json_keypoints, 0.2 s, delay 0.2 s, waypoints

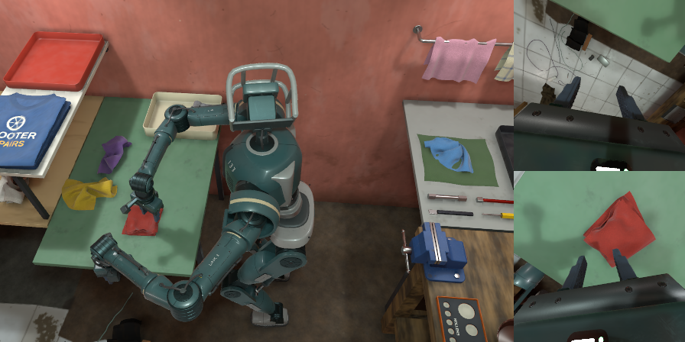R 441 81 889, 7 -2 -100, 89 -45 7, 48. L 458 361 942, 0 0 -100, -98 -18 0, 66. Base. Camera -42 918 2274, 6 -61 -79, -100 -8 -1
{"right": {"points": [432.8, 83.8, 1009.0, 410.5, 96.4, 886.9, 471.4, 65.8, 891.7]}, "left": {"points": [457.4, 361.4, 1062.2, 415.4, 353.9, 942.1, 500.1, 369.0, 942.3]}, "base": [0.0, 0.0, 0.000]}

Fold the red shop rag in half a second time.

{"right": {"points": [453.0, 96.8, 1004.9, 436.0, 115.0, 883.4, 482.1, 72.8, 886.8]}, "left": {"points": [457.7, 361.2, 1061.9, 415.8, 353.7, 941.7, 500.4, 368.7, 942.0]}, "base": [-0.5, 0.2, 0.000]}
